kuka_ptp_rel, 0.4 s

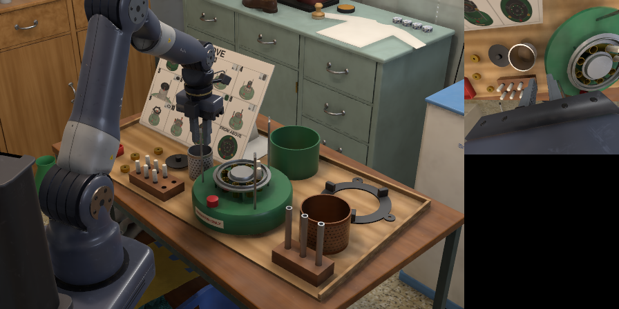R joints 10 34 86 0 59 3, 508 -76 156, 0 -1 -100, -22 -98 1, 23. Torso joints 505. Base. Camera -803 -616 946, 81 28 -51, 32 -95 -2

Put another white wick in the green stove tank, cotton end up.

PTP_REL {A1 -9.85, A2 -0.24, A3 6.30, A4 -0.24, A5 -6.31, A6 11.38}
